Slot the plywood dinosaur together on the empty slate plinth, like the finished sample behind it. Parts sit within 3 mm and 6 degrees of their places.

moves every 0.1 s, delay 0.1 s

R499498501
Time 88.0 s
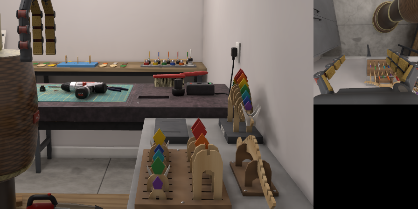C511 R442523471500600500499500600132e398385536

R499499501
hold
R500500500
hold
R499499501
hold
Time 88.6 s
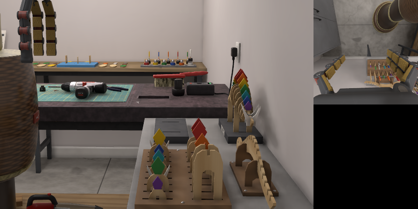C511 R442524470500600501499499600132e398386536

hold
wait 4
R498497502
hold
R498497502
hold
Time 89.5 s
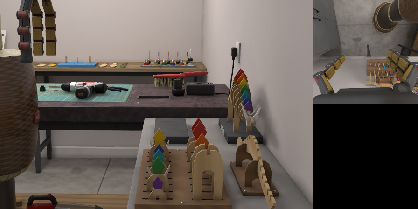C511 R442523471500600501499499600132e398386536

hold
R507502502500500500460
R517506503500500500460
R531511505500500500460
R540515506
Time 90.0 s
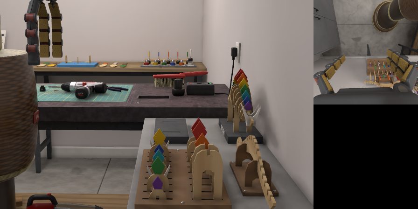C511 R447525471499600501499499600131e400387535

R546517507500501499460
R547518507500501499460
R548518507499500499460
R548518507499500499460
R548518507500500499460
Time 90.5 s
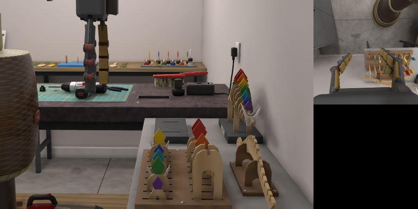C511 R474536474499600500500500600087e419397529

R548518507500500499460
R549519507500501498460
R549519507499501498460
R549518507499500499460
R549518507500500499468
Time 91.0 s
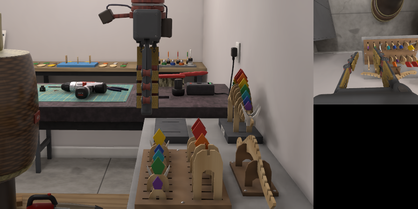C511 R500547477499600500501500600041e436411527

R548518507
R547519506
R544520506499501498500
R537523506
R522522504
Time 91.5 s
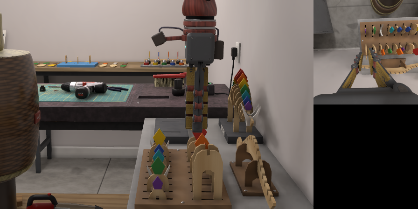C511 R524559480499600500502500600018e451428526

R509518502
R501509500
R498502501
hold
hold
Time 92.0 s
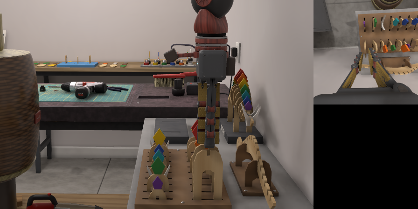C511 R526564480500600500502500600018e453432525

R500503500500500500500
R499508500
R499513500
R499515500
R498515501
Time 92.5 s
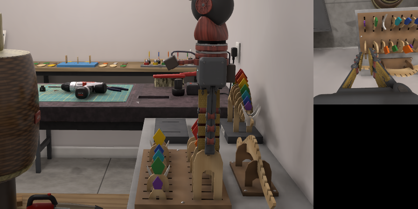C511 R526568480500600500502500600018e454435525

R498512501
R499506501
hold
hold
R498497502500500500482
hold
